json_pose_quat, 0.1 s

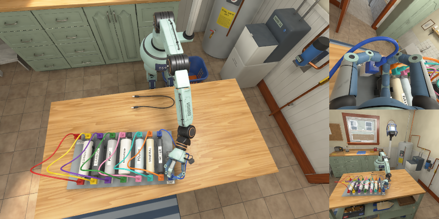R 865 -125 92, 84 -51 -21, -46 -85 25, 8, tips 0 -15 133, 8 9 131, -5 8 130. Base. Camera 884 -197 937, -42 12 -90, 19 98 4
{"arm": {"position": [0.865, -0.125, 0.092], "rotation": [0.247, 0.770, -0.111, 0.577], "gripper": 0.008, "thumb": [0.000, -0.015, 0.133], "index": [0.008, 0.009, 0.131], "middle": [-0.005, 0.008, 0.130]}, "base": [0.000, 0.000, 0.000]}

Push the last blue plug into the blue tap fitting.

{"arm": {"position": [0.865, -0.124, 0.085], "rotation": [0.229, 0.797, -0.112, 0.547], "gripper": 0.013, "thumb": [0.000, 0.009, 0.114], "index": [-0.015, -0.009, 0.106], "middle": [0.014, -0.009, 0.106]}}
